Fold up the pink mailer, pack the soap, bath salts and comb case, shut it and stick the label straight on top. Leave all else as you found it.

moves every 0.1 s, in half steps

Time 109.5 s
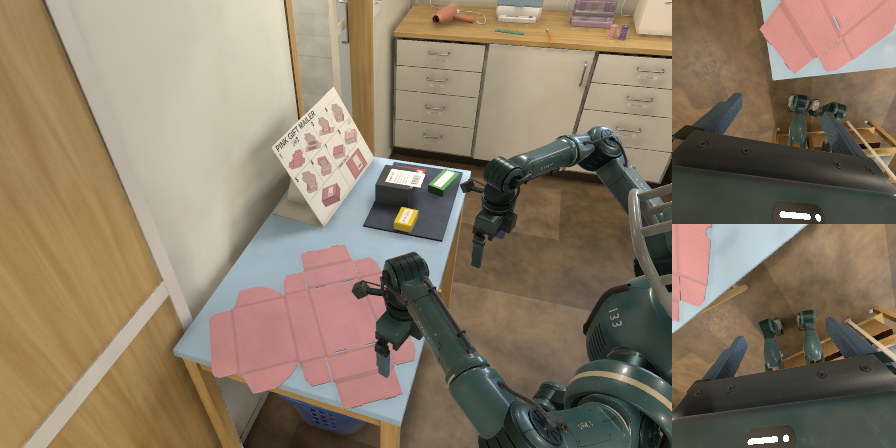C540 R572703464500600500564500577110e637659500 L515700394500600500564500577110e543653325

hold
R500496500 L500496500
R500488500e500488500 L500488500e500488500
R500478500e500476500 L500478500e500476500
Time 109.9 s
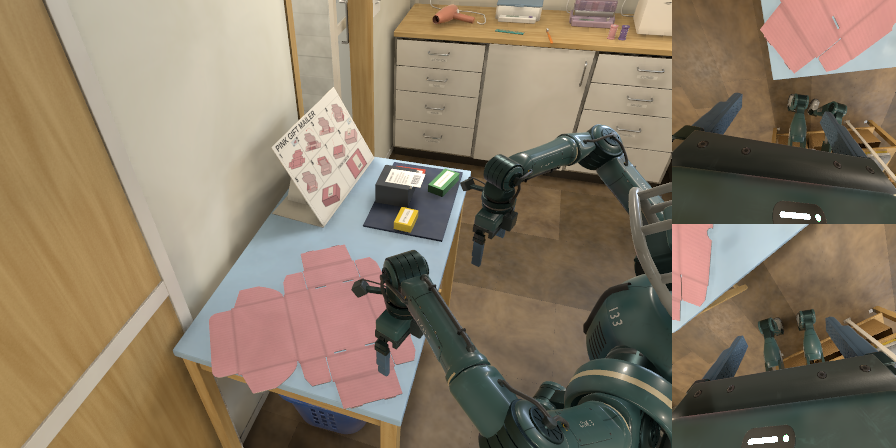C540 R572701464500600500564500577110e637658499 L515698394500600500564500577110e543652325

R500468500e500466500 L500468500e500466500
R500458500e500462500 L500458500e500462500
R500448500e500456498 L500448500e502454502
R500450500e500456498 L500450500e502456502
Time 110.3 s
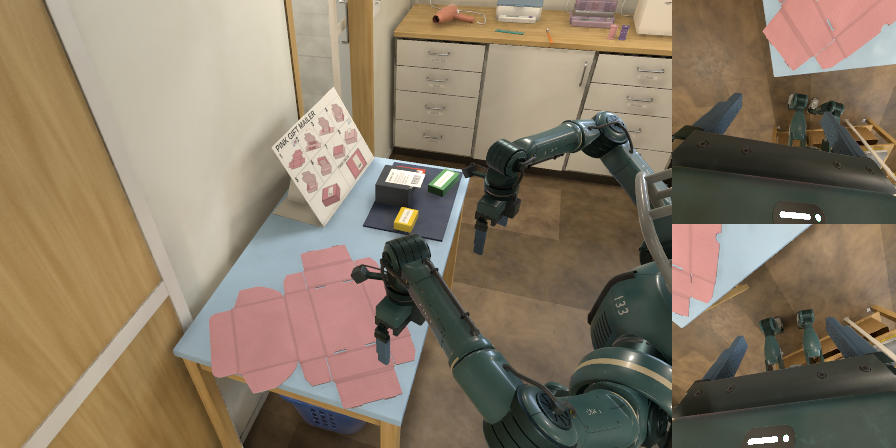C540 R572691464500600500564500577110e637650499 L515689394500600500564500577110e543643325

R500456500e500458498 L500456500e500458500
R500460500e500458500 L500460500e500460500
R500462500e500460500 L500464500e500460500
R500462500e500460500 L500462500e500460500
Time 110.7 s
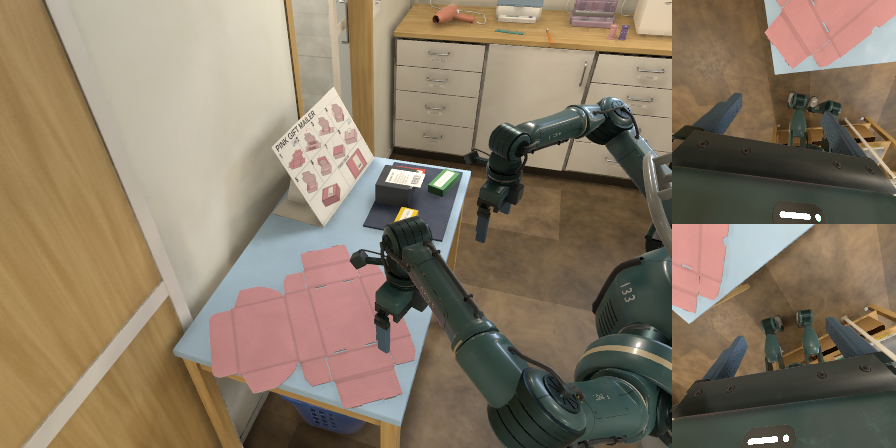C540 R572682464500600500564500577110e637641499 L515680394500600500564500577110e543634325

R500462500e500460500 L500462500e500460500
R500460500e500460500 L500460500e500460500
R500462500e500462500 L500462500e500462500
R500462500e500462500 L500460500e500462500
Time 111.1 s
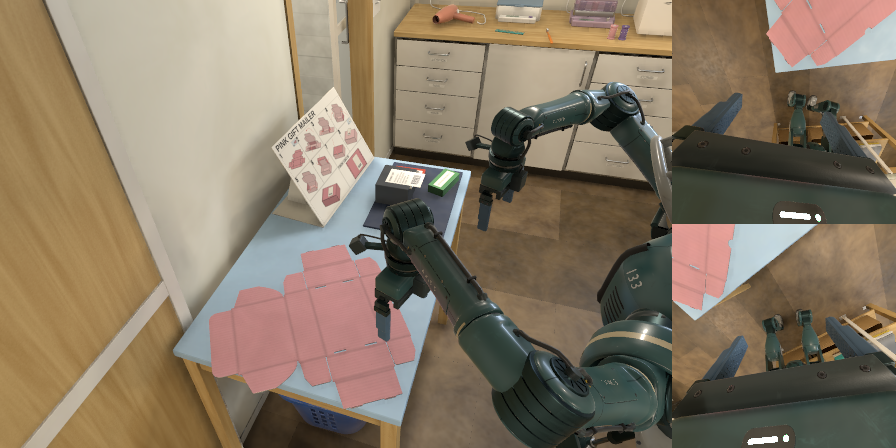C540 R572674464500600500564500577110e637632499 L515671394500600500564500577110e543626325

R500462500e500462500 L500462500e498462500
R500462500e500460500 L500462500e498460500
R500460500e500460500 L500460500e500458500
R500458500e500460500 L500458500e500458500
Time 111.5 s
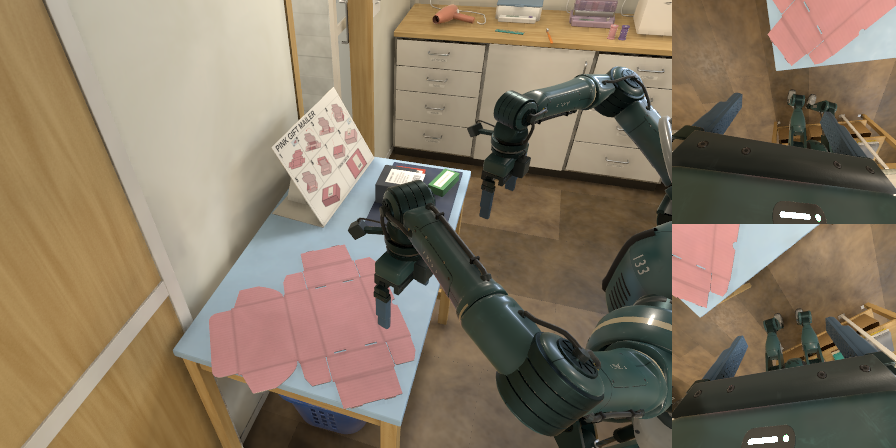C540 R572665464500600500564500577110e637624499 L515663394500600500564500577110e543617325

R500460500e500460500 L500460500e500460500
R500462500e500462500 L500462500e500462500
R500462500e500462500 L500462500e500462500
R500466500e500464502 L500466500e498464498
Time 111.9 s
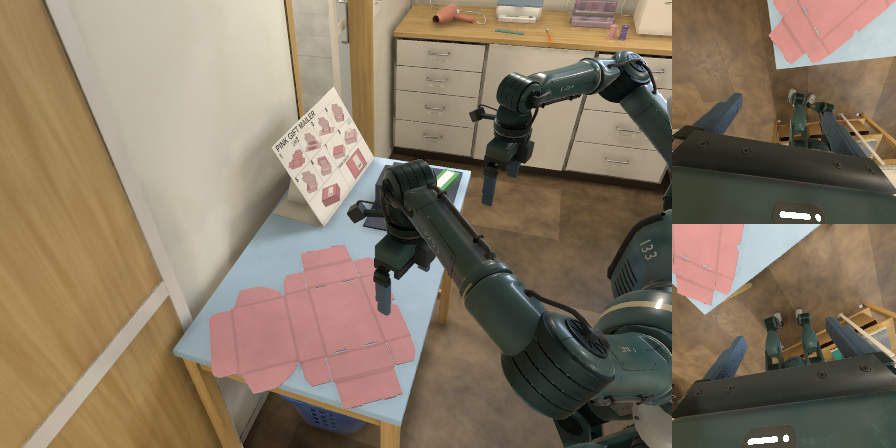C540 R572657464500600500564500577110e637615499 L515654394500600500564500577110e543608325

R500476500e501468504 L500476500e498468498
R500488500e500480502 L500488500e498480498
L500498500
hold
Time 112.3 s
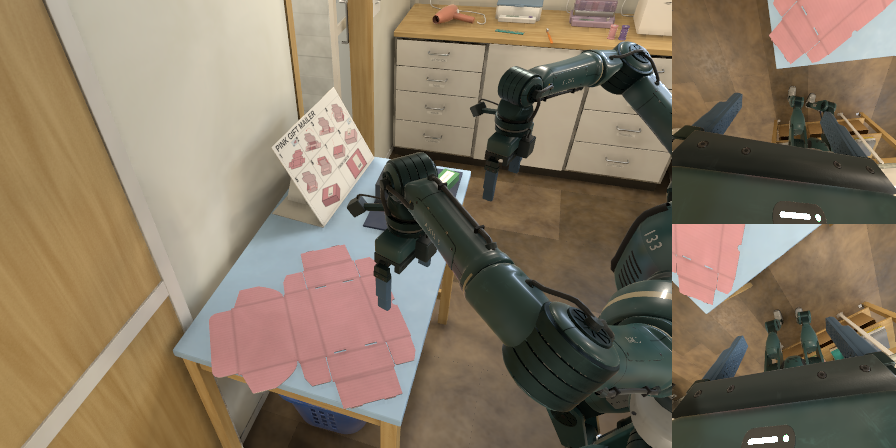C540 R572655464500600500564500577110e637610500 L515652394500600500564500577110e542604325

hold
hold
hold
B503498504
B512493514
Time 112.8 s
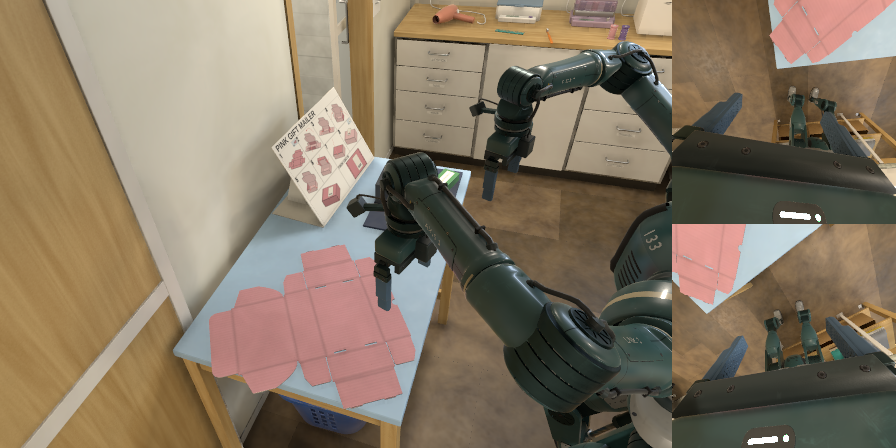C540 R571654464500600500563500577110e636611500 L515652394500600500563500577110e543604325

B523486527
B534480540
B544475551
B550471558
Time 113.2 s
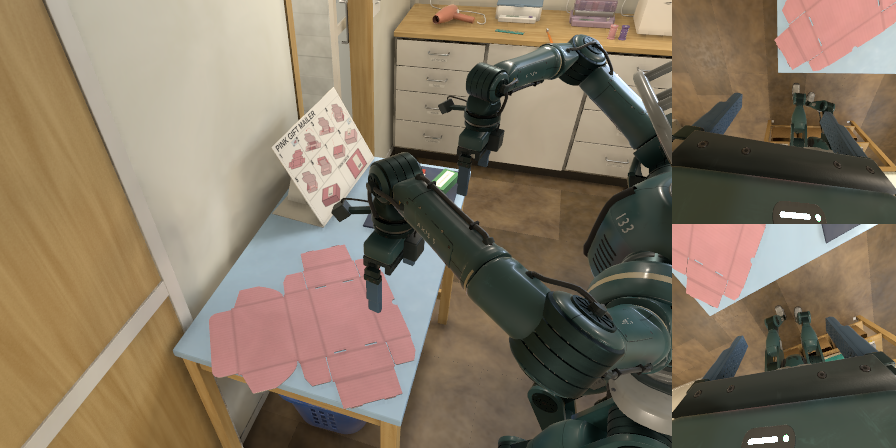C540 R555654471500600500553500585110e618610513 L508652394500600500553500585110e545604328

B553470561
B553470562
B550472559
B545474553
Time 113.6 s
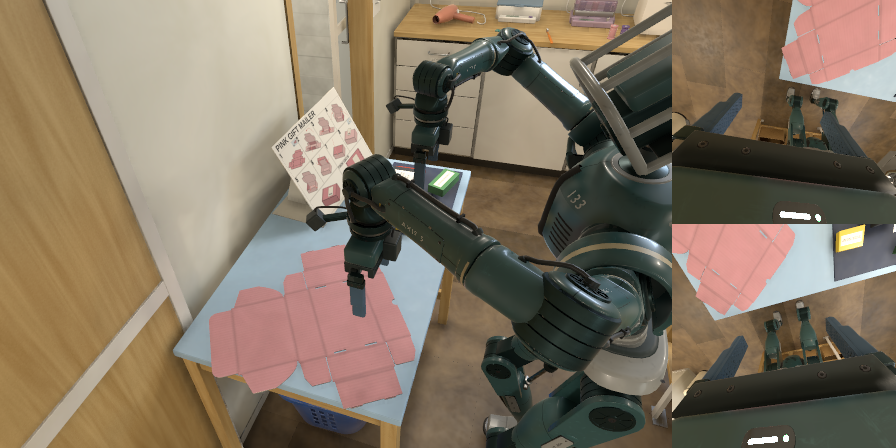C540 R532655478500600500537500593110e586611530 L499652393500600500537500593110e548604335

B538478544
B528484534
B516491520
hold
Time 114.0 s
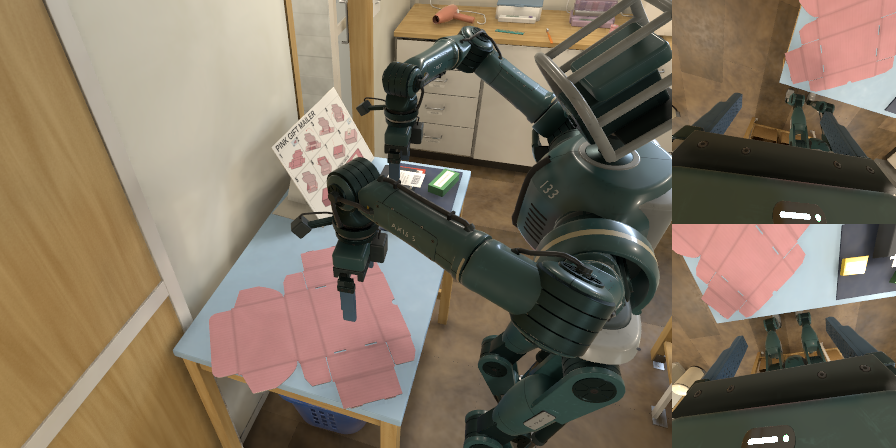C540 R520655479500600500528500596110e566611537 L495652392500600500528500596110e549604339

hold
hold
hold
hold
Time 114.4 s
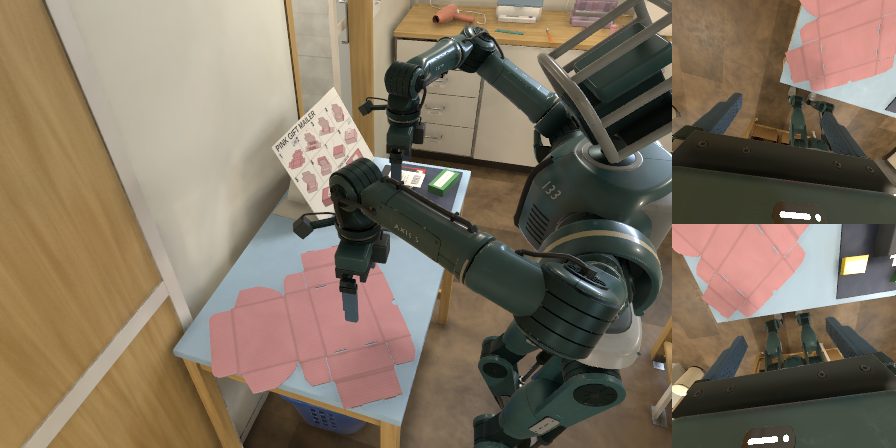C540 R521654479500600500528500596110e566611537 L496652392500600500528500596110e549604339

hold
hold
hold
R501502496498500498500
R502506487493500495500
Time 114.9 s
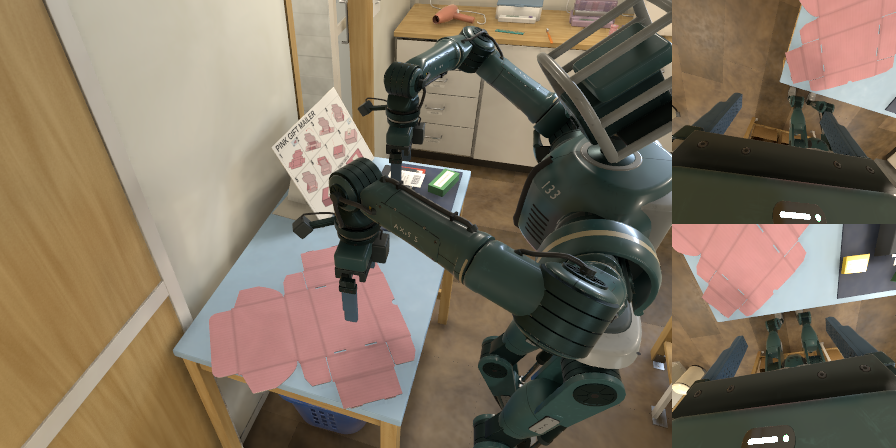C540 R521655478501600499528501596110e566611537 L496652392500600500528500596110e549604339

R505510476486500493500
R509514463478502490500
R511516453471504488500e489524506
R513516442466504482500e487528505
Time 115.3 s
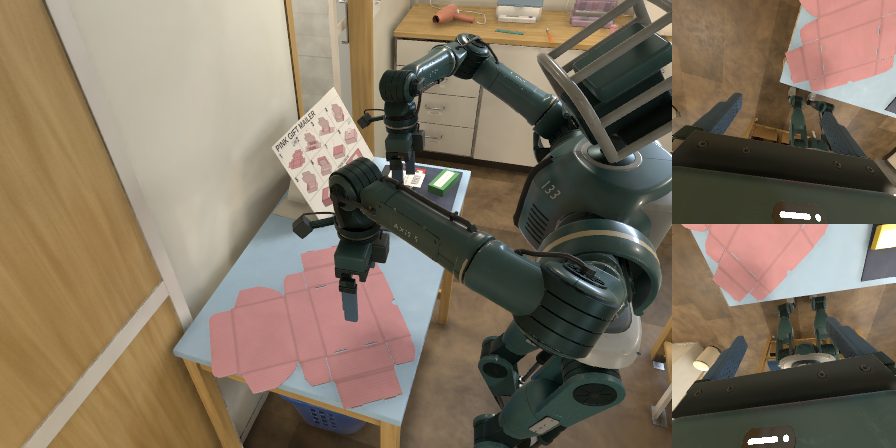C540 R523658469509598481531515594110e564615538 L496652392500600500528500596110e549604339

R515514432459506478500e485536505
R515506425452510475500e483546508
R515496421447514470500e484552509
R512486418444518465500e483558508
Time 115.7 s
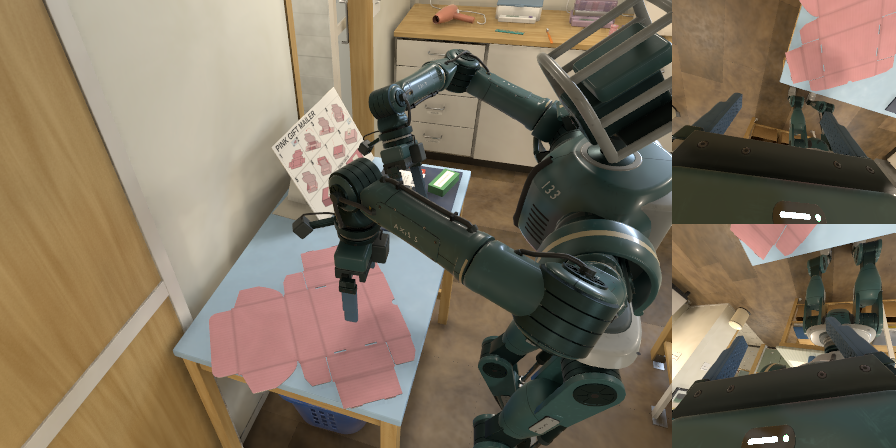C540 R526658453525581446544540580110e560624539 L496652392500600500528500596110e549604339

R504472418439522459500e483566508
R493460424435526454500e485574507
R476448433432532447500e489582508
R457442450432538438500e496586509
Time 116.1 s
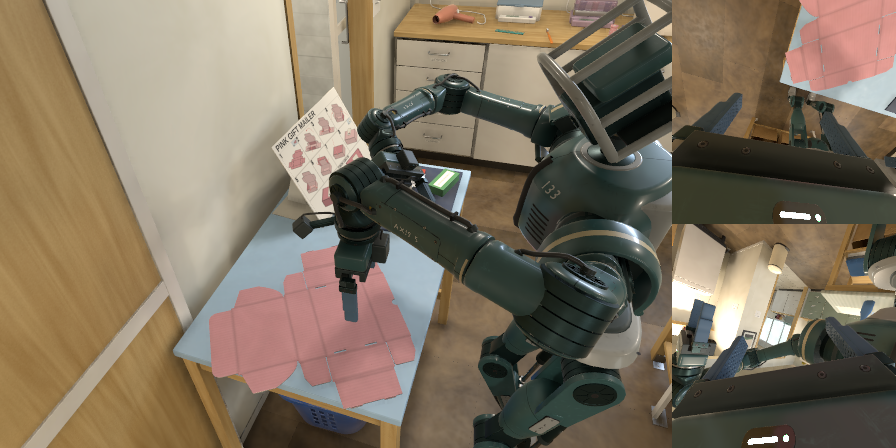C540 R523649437530534411575549545110e557640540 L496652392500600500528500596110e549604339

R435442470433542432500e499586506
R411450492434546426500e505594505
R387468517436550417500e511600502
R370500541440550408500e518602500
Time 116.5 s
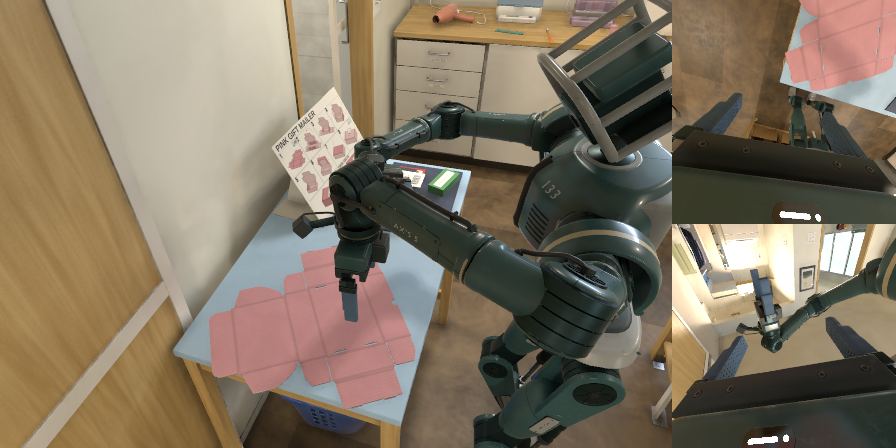C540 R503640437500479402600506498110e557659540 L496652392500600500528500596110e549604339

R354538563440550398500e524604495
R351584581443550391500e531602494
R360634592448546384500e539598492
R380674592450540375500e541586492
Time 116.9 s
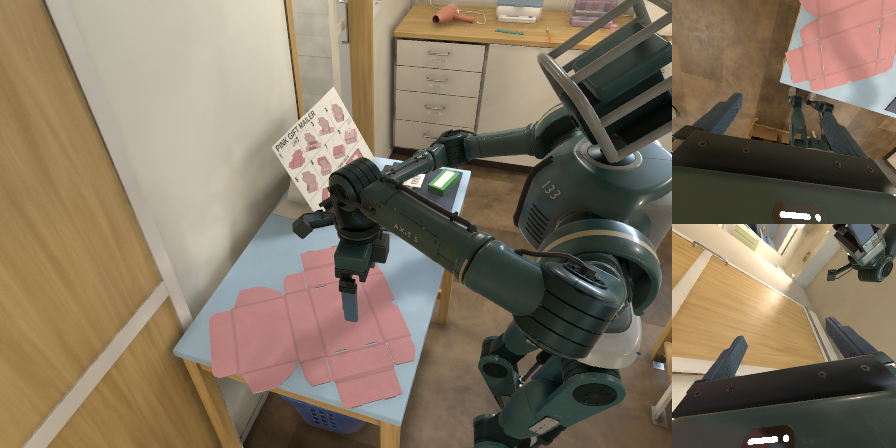C540 R472662454442468425565426481110e563680539 L496652392500600500528500596110e549604339

R411696582453534371500
R440694567456530372500
R468674555457526378500
R489644545459528388500
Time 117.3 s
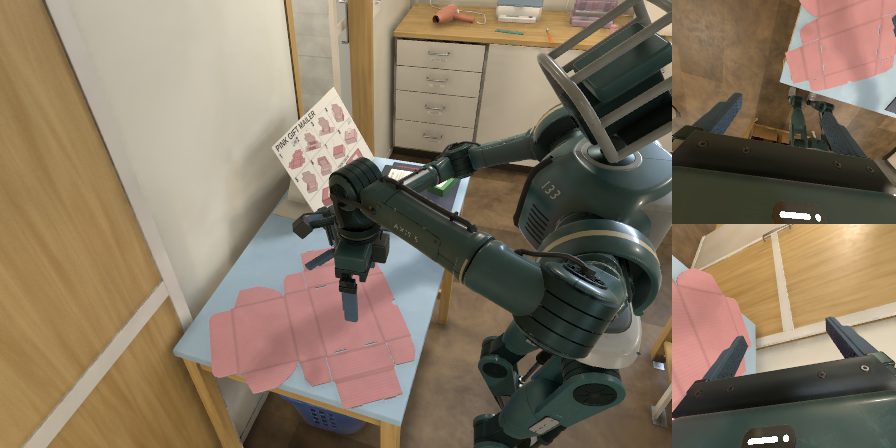C540 R460701468418515445477403508110e569689538 L496652392500600500528500596110e549604339

R501618545462532395500e494490501
R511594543468534404500e485472505
R514570548475540415500e481466506
R523554544478544423500e480468504
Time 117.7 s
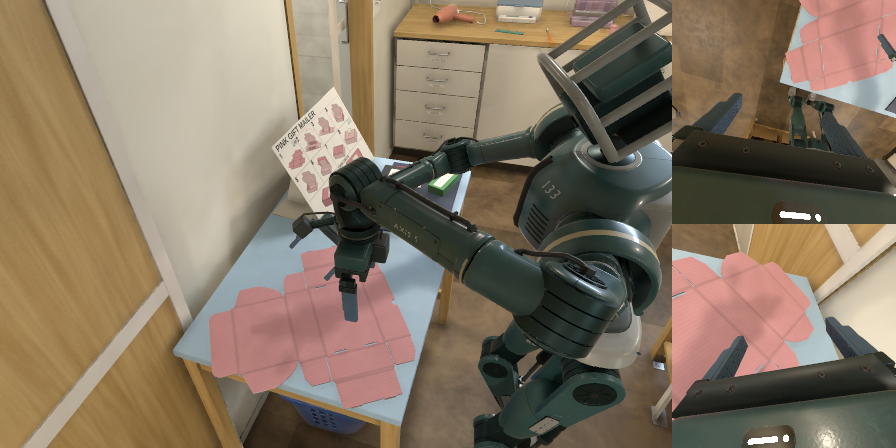C540 R463720478430557457429444542110e567685539 L496652392500600500528500596110e549604339

R528540547481548428500e480464504
R530528549485548436500e482464504
R535520550490550439500e484464503
R539514549493552444500e484466503
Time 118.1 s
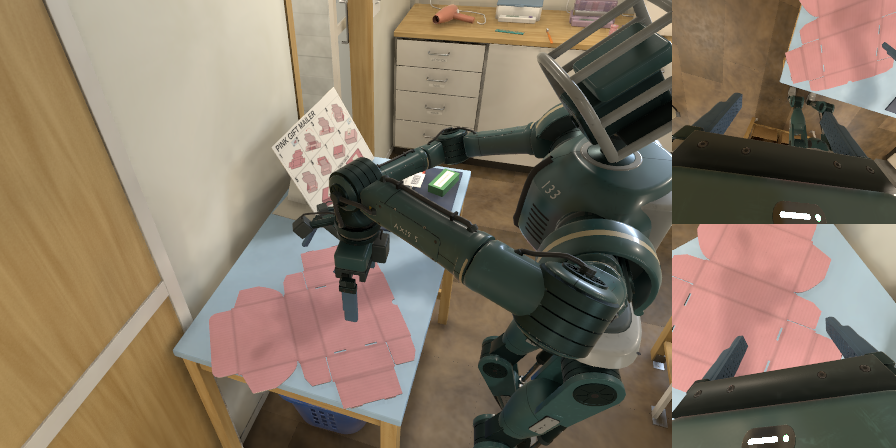C540 R470726488451582472434485573110e563678540 L496652392500600500528500596110e549604339

R538506547496552450500e486468501
R540500547499550455500e488472500
R541494543502548459500e488470500
R539492539505546464500e490472500
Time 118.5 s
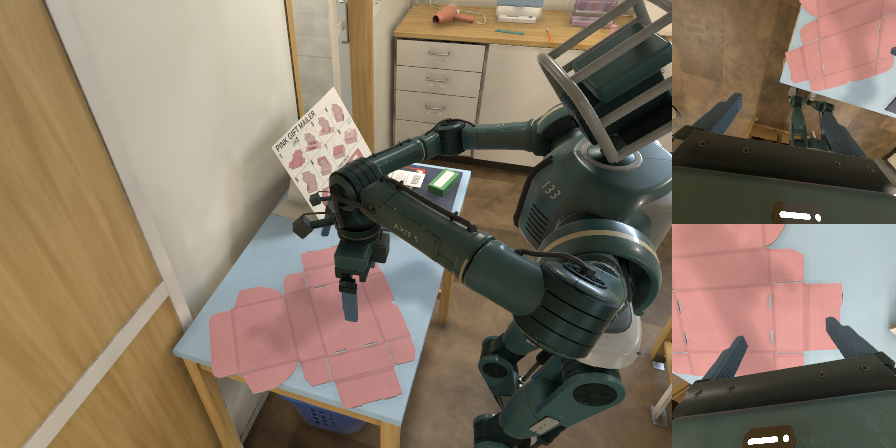C540 R479725498472595486464503593110e561671541 L496652392500600500528500596110e549604339

R536488536506544468500e492476500
R533486530505538473500e492478500
R530486529505534476500e494478501
R528486525506530480500
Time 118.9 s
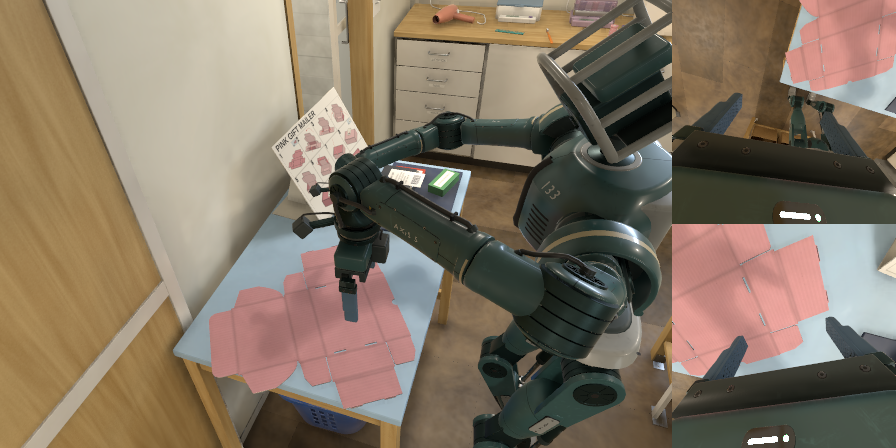C540 R486722504488599495492504600110e559666541 L496652392500600500528500596110e549604339

R522486520507524482500
R519490514505520487500
R515492511504514491500
R510494508503510493500
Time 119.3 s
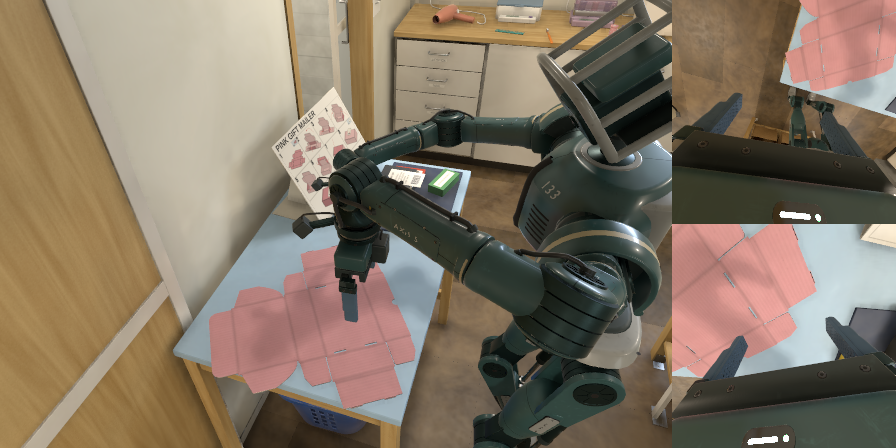C540 R490720508497600500506500600110e559664541 L496652392500600500528500596110e549604339

hold
R500498500
hold
hold
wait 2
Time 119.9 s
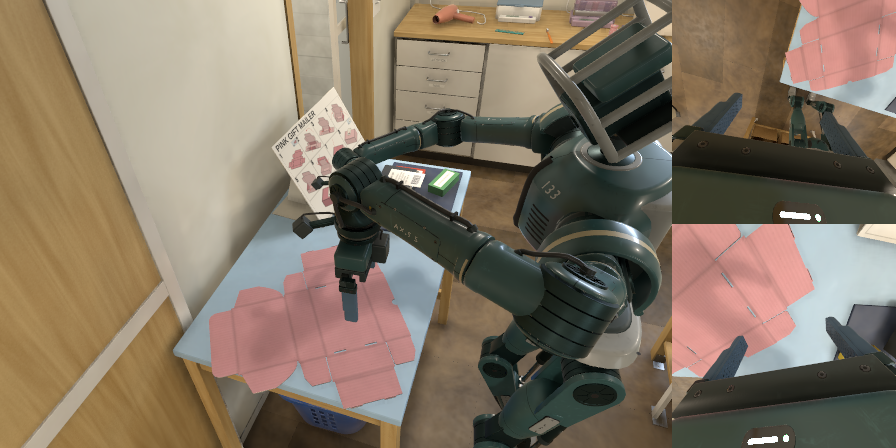C540 R490720508498600500507500600110e558664541 L496652392500600500528500596110e549604339

L499502494
L498504482500496500500
L499506467500494502500
L499510453500492502500e521514473
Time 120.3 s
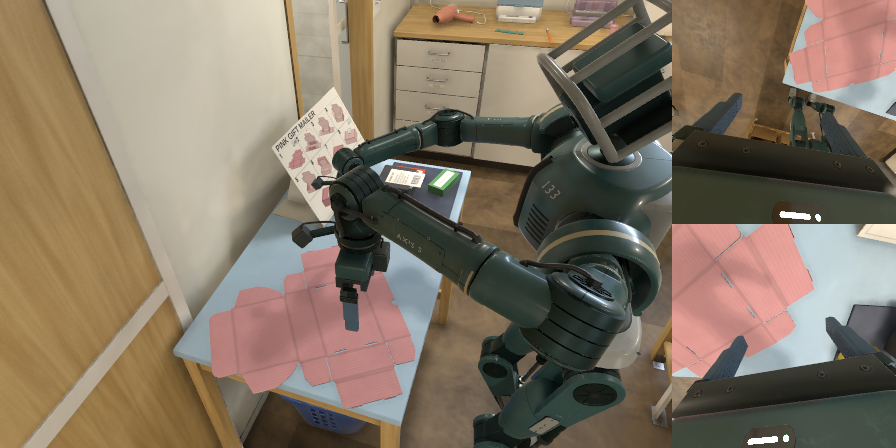C540 R490720508498600500507500600110e558664541 L495653387499600500526500597110e550606337

L501514443502490502500e524518469
L500522433502490500500e527528462
L506530427502490500500e528538458
L509540425504488499500e532546455
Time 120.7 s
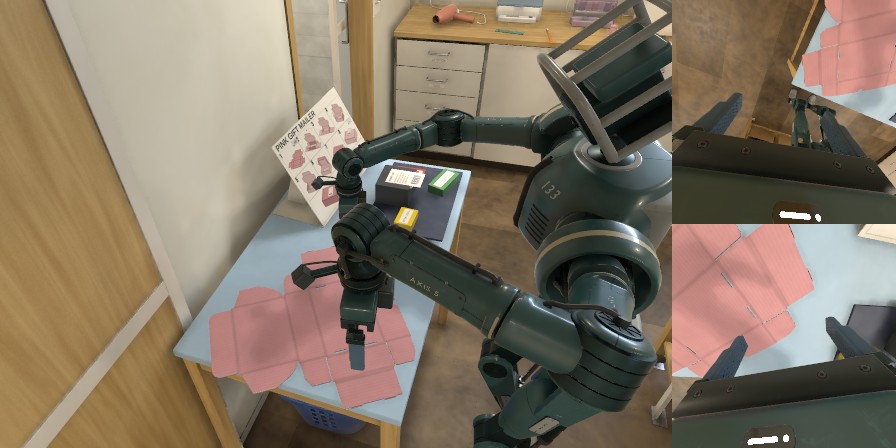C540 R490720508498600500507500600110e558664541 L496658372499600503518498598110e556612328

L513552426505490497500e531558453
L517566433505492495500e528570456
L520578447507496493500e525578460
L521588463511500492500e518588468
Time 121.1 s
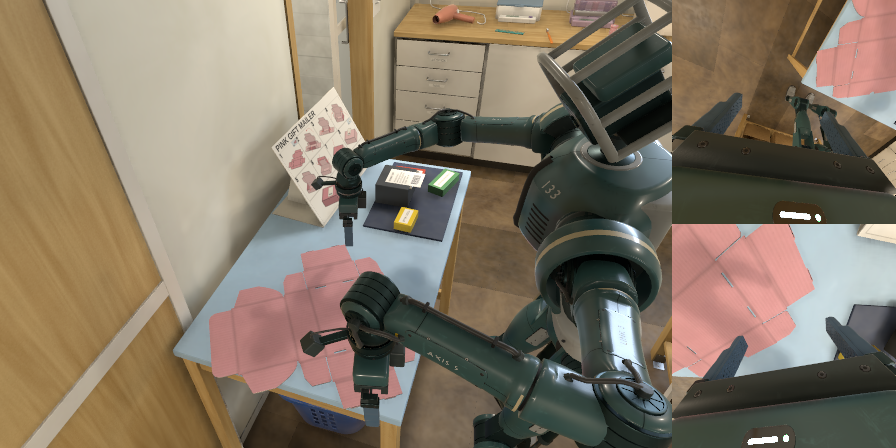C540 R490720508498600500507500600110e558664541 L500673359503600509513491599110e562627319

L522596485511506492500e509596476
R500500500 L518600511511512492500e497600486
L515602536513516491500e485604499
L509598555513516491500e474600511
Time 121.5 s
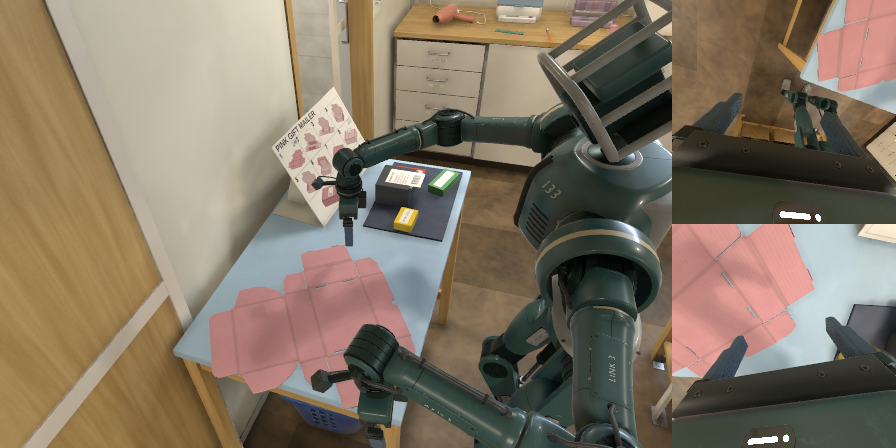C540 R490720508498600500507500600110e558664541 L503695363510598518521480596110e562649315

L500586567511510494500e468590521
L486568572507500494500e459574529
L480560571503490493500e454556534
L474552573501486496500e452542536
